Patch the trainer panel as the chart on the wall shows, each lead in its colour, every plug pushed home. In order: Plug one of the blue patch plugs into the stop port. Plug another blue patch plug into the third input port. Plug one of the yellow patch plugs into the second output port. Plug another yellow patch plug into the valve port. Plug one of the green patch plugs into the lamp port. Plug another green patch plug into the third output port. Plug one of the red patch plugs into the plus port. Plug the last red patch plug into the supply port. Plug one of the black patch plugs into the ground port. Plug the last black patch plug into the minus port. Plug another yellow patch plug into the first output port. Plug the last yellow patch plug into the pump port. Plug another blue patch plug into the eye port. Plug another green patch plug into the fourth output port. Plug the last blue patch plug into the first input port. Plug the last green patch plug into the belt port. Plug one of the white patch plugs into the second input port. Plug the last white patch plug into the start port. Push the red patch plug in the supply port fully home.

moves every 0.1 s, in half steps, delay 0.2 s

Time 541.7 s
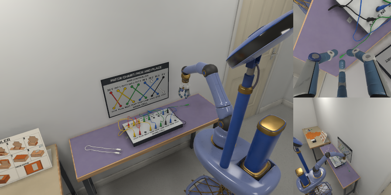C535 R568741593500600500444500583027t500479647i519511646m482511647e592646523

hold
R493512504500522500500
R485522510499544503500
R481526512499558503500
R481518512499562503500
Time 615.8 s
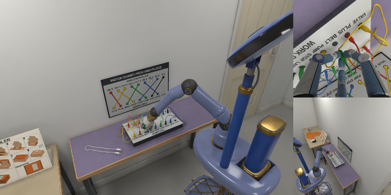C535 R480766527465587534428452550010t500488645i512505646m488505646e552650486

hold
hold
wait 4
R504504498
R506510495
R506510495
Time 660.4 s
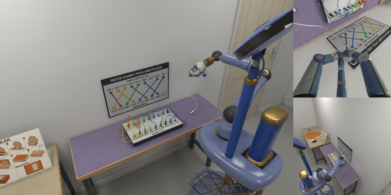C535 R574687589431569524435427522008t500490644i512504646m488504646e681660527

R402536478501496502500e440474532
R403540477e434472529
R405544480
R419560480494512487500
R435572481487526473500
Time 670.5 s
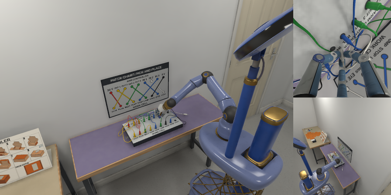C535 R508768574459577550453436561009t500487646i511506646m490506646e601678560

Re509512491
Re510512488
Re510514488
Re511514490
Re509514491
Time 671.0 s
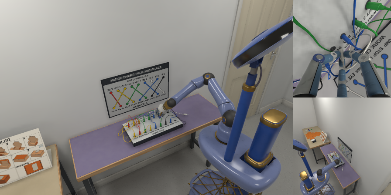C535 R508768574459577550453436561009t500487646i511506646m490505646e604680558

R498500501e507512492
Re505510493
R500500500
Re504504498
hold
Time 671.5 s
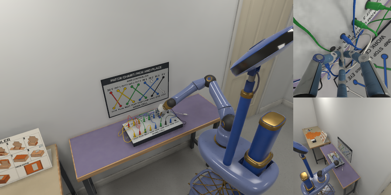C535 R508768574459577550453436560009t500487646i511506646m490505646e606684555

hold
hold
hold
R500496500496504496500
R503488501492508488500
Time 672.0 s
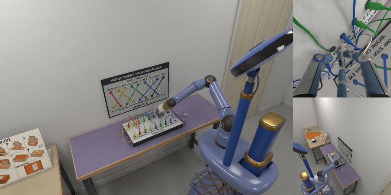C535 R508768574459577550453436560009t500487646i511506646m490505646e606684555

R503484501487510482500
R500482500483512479500
R500482500481514480500
R499484498485512483500
R500490500492508488500
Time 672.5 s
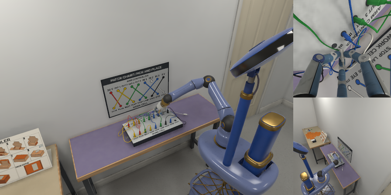C535 R509765574474586544451449570009t500487646i511506646m490505646e603683553

hold
hold
hold
hold
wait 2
R503500501 B500501500
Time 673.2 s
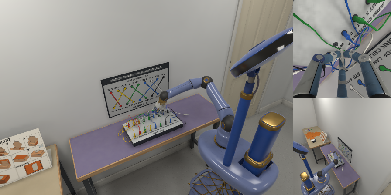C535 R509764574482590540451456575009t500487646i511506646m490505646e599684553

R505500502 B500502500
R506500504 B500503500
R509500504 B501504500
R512500505 B501506500
R512500505 B501507500
R514498506 B501508500
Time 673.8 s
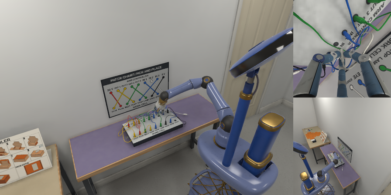C535 R510764574481590540451456575009t500487646i511506646m490505646e599684552

R515498508 B501509500
R518500509 B501510499
R518500509 B501511499
R521500512 B502512500
R523500511 B502513500
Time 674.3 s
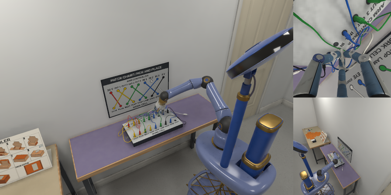C535 R510764574481590541451456575009t500487646i511506646m490505646e599683551

R523500511 B502513500
R526498512 B501514499
R527500513 B502515500
R527500513 B502516500
R527500513 B502516500
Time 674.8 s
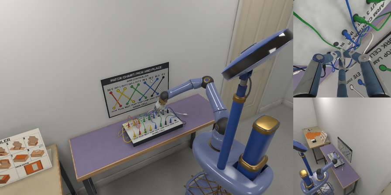C535 R510764574481590541451456575009t500487646i511506646m490505646e599682548

R530498514 B502516499
R530498516 B502517499
R530500514 B502517500
R530500514 B502517500
R530500516 B502517500
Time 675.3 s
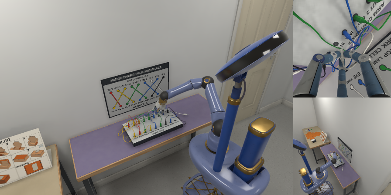C535 R510764574481590541451456575009t500487646i511506646m490505646e598680545

R530500516 B503518499
R531500513 B503518499
R530500516 B502517499
R532500515 B502517500
R531500513500498500500 B502517500
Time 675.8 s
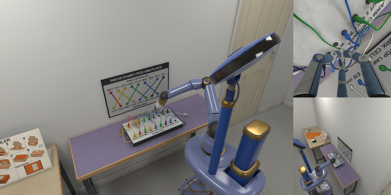C535 R509764574481590541451456575009t500487646i511506646m490505646e597679540

R528500515 B502517500
R530498514 B502517500
R529500512 B502516499
R527500513 B502515499
R525498514 B502514500
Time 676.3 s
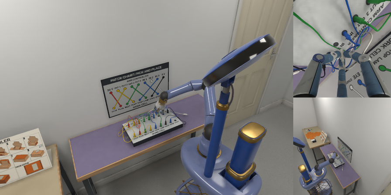C535 R510764574481589540451456575009t500487646i511506646m490505646e596678535

R524498512 B502514500
R523500511 B502514500
R522500509 B501513500
R520500508 B501511500
R518500509 B501510499
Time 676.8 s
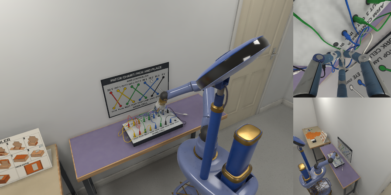C535 R509764574481589540451456575009t500487646i511506646m490505646e595678531

R516500510 B502510499
R515500508 B501509500
R514500506 B501507500
R512498505 B501506500
R510500506 B501505500
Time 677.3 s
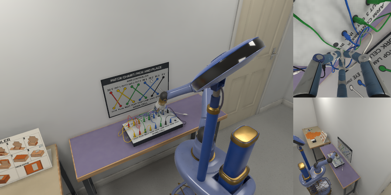C535 R509764574481589540451456575009t500487646i511506646m490505646e594678528

R506500504 B500505500
R505500502
R503498501 B500502500
hold
hold
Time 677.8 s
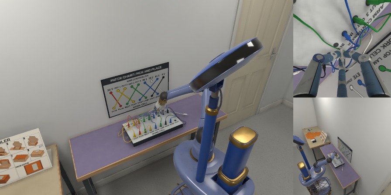C535 R509764573481589541451456575009t500487646i511506646m490505646e594678526

R500500500
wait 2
R500500500499500498500
R501502502492506493500
R500504504487512487500
R499506507482514482500
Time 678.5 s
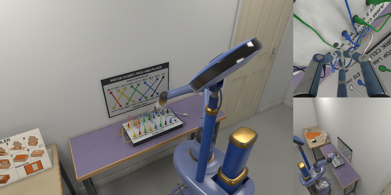C535 R509764574482590540451456575009t500487646i511506646m490505646e593678526

R501510506481514480500
R503514505482512482500
R500514504487508487500
R501514502494506492500
R501510502
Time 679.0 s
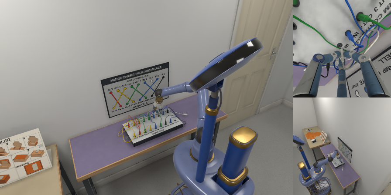C535 R510766575497596529454473585009t500487646i511506646m490505646e584682530

hold
R500502500
hold
hold
hold
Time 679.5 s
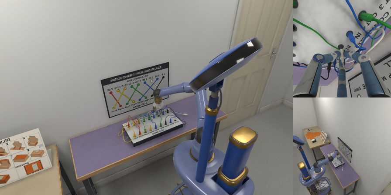C535 R510768575503597525456479587009t500487646i511506646m490505646e581684532

R499498498
hold
R498498496
hold
R499502498
R500506500
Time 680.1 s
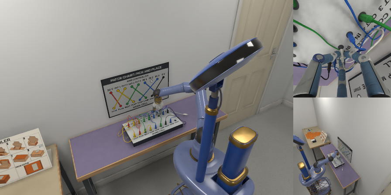C535 R510768574503597525456479587009t500487646i511506646m490505646e581683532

R500508500
R500506500
R500504500
hold
hold
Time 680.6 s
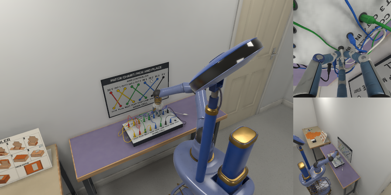C535 R510770574503597525456479587009t500487646i511507646m490505646e581684532

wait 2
Rt500509496i488493494m511494494
R500504500t500513494i483490490m516491490
R500506500t500513493i483490489
R500510500t500513493m517491489
R500514500
R500516500
R500518500
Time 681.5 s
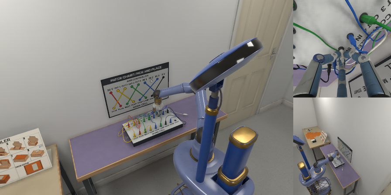C535 R510770574503597525456479587007t500488646i510507646m490505646e581684532

R501520502
hold
hold
hold
R501510502
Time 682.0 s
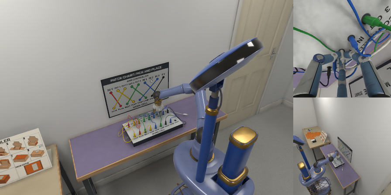C535 R510773574503597525456479587007t500489645i510507646m490506646e580685533

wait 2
R501508502t500510495i486490491m514492491
R501506502t500502498i495495496m505497496
R501504502t500493501i505501500m495503500
R501502502t500490501i508503501m492505501
R500498500t500490502i509504502m491505502
R500490500t500495501i508504502m492505502
R500480500i506503501m494503501
R500468500
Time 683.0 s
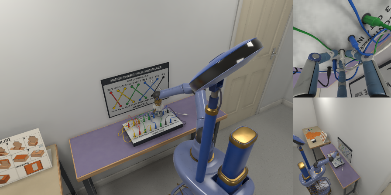C535 R510773574503597525456479587022t500480646i516509646m484509646e580685533

R500454500t500501500
R501442497i498499500
R506432486
R512426471m501500500
R517426462i498499500m503499500
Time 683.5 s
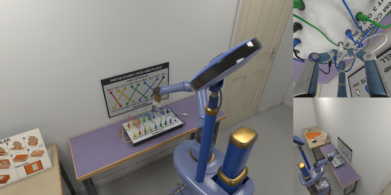C535 R510762574503597525456479587031t500479647i521512647m478512647e581681530

R518426460
R518426460
R515432463
R511458477
R503484492
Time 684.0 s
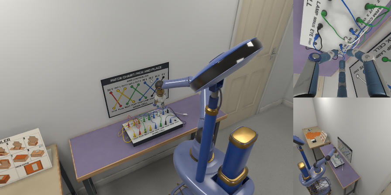C535 R514742564503597525456478587027t500479647i519511647m481511647e587669520

hold
hold
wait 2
R503498501
R508490503501500502500
R515478504
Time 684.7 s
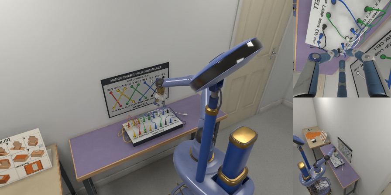C535 R515738562503597525456479587027t500479647i518511647m481511647e589667517

R523464506502500504500
R529454508503500505500
R538444508505500506500
R543436505507502505500e533470450
R548430503506500504500e529466441
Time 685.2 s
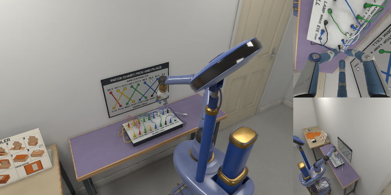C535 R520731564500596526457476587027t500479647i519511647m481511647e593664514

R550424497508500503500e527464433
R551420495510498502500e524464428
R550422488511498499500e514464421
R546426484510496497500e503464418
R541430479510496493500e491464415
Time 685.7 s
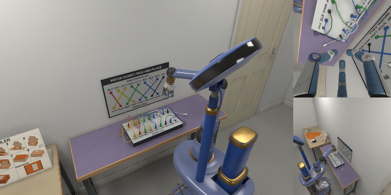C535 R532712564496594534457468585027t500479647i518511647m481511647e602656497

R533436477509494491500e478466415
R521446476507492487500e461468419
R510456479505488484500e444470428
R497470486504486480500e431474438
R490486494501486479500e421480454
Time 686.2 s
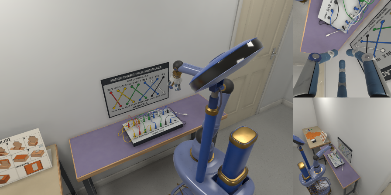C535 R542695559499591542451463579027t500479647i518511647m481511647e599647475

R486504503496486479500e416486471
R483522511490484480500e414492489
R483538520487482482500e417498508
R487554527483484484500e423504525
R492566533480484487500e432510539
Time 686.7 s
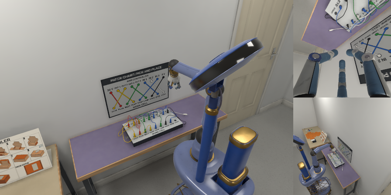C535 R540692558508590542437472572027t500479647i518511647m481511647e579642465

R497574535479484493500e445514550
R503578537476486496500e457516557
R508578534476488501500e469518563
R512578532478488504500e479518562
R516574528480490505500e489520559
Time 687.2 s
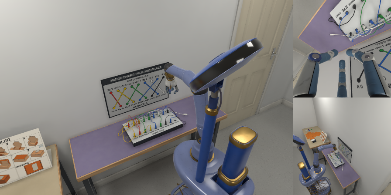C535 R538710566514596525423494564027t500479647i518510647m481511647e562645476

R517570525481492507500e497520557
R516562523483492511500e505520554
R516554519486494512500e509518545
R515544513489496510500e512516537
R512534510491496509500e510512529
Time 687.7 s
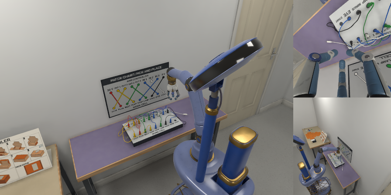C535 R541730573507599507418502557027t500479647i518510647m481511647e559650492

R508524507495498507500e508508521
R504516504496498504500
R503506501
hold
hold
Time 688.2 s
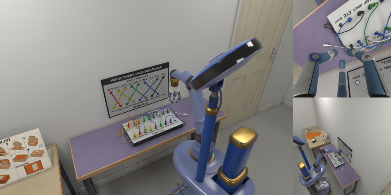C535 R543738575500600500416500555027t500479647i518510647m481511647e561654499

R509528509499490485500
R521560519496478470500
R527582527494470461500
R530586529494468456500
R530588529490466453500
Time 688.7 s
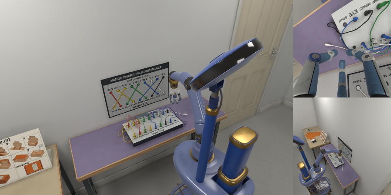C535 R545742576507600499414506550027t500479647i518510647m481511647e559656503

R528584529487466453500
R527576527486468454500
R522566522485470456500
R517554516485478465500
R511542508489484474500
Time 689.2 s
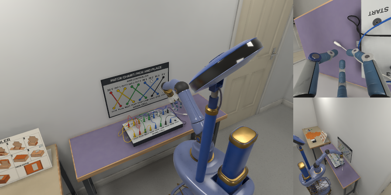C535 R555766584548588497414548519027t500479647i518510647m481511647e545673517

R506524504495492485500
hold
hold
hold
hold
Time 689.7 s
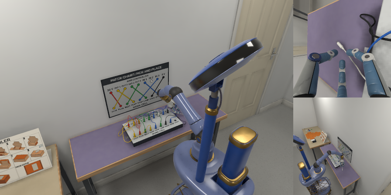C535 R558775586565576496424565504027t500479647i518510647m481511647e539685522

R527508500500500496500
R549520500499500489500
R554536500499502485500
R543546501499502485500
R528542502
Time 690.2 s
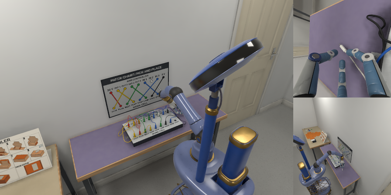C535 R564777586568573496427568504027t500479647i518510647m481511647e539686523

R516532501
R508516498
R502506499
Ri500501500
hold
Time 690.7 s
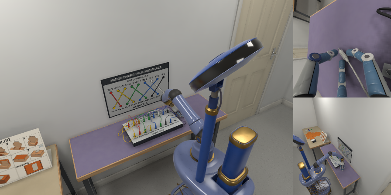C535 R570785586572569495431572505026t500479647i518510647m481510647e538692526

hold
Rt500505500i495498500m505498500
R501502497
R501504497t500505500i495498500m505498500
Rt500505500i495498500m505498500
R500502500t500501499i498500499m502500499
Rt500504498i494498497m506498497
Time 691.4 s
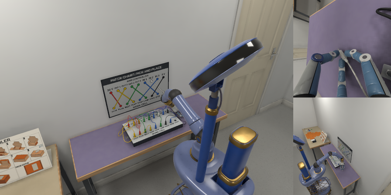C535 R570786586572569496431572505016t500484647i514507647m486507647e538692526

Rt500504498i492497496m507497496
Rt500504498
R500494500t500503499i493497497m507497497
R500490500
R500484500
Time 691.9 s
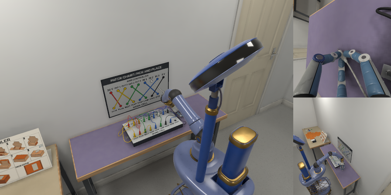C535 R570786586572569495431572505009t500489645i512505646m487506646e538692526

R500478500i493498497
R500468500
R500464500
R500474500t500501499
hold
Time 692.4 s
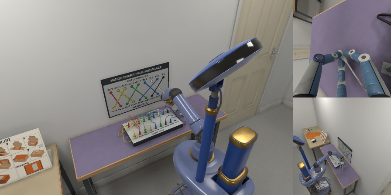C535 R570780586572569496431572505009t500489645i512505646m487505646e539689525

Rm508499497
hold
R500494500
R500462500i492499497
R499424498m507498497
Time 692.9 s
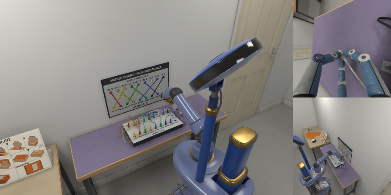C535 R570778586572569495431572505009t500489644i512505646m487506646e539688524

R497396495503500505500
R495386489504502513500
R487386479506504530500t500501500i492498496
R479398468509504545500
R473424460512506555500
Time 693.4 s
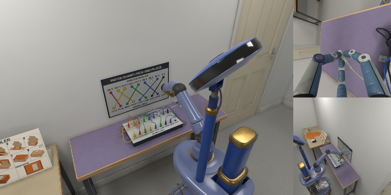C535 R569758585569573497428569506009t500489644i512505646m487506646e543675517

R466454454511506557500m508499497
R463478454511506557500
R464492451510508555500
R463504449509508558500m508498496
R461512450508506561500
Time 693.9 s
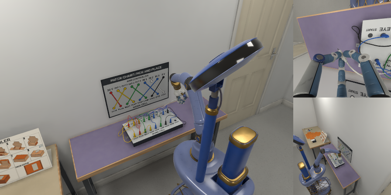C535 R559742574525597504404524515009t500489645i512505646m487506646e560654499

R464522451506506562500
R468534454505506560500i492499497
R470554459505506560500
R476570465505506555500
R487578479504506543500i492499496
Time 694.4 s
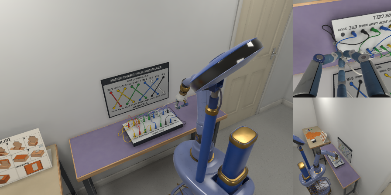C535 R548748561474596511406472520009t500489645i512505646m487506646e571646485

R495576489503504528500
R498562496501502515500m508499497
R501544497
R501524497
hold
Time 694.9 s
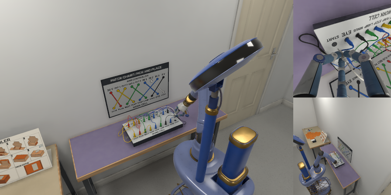C535 R545765557449585514418447522009t500489645i512505646m487506646e577650494

hold
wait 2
R503504501
R504508500
R504510500
R504508498
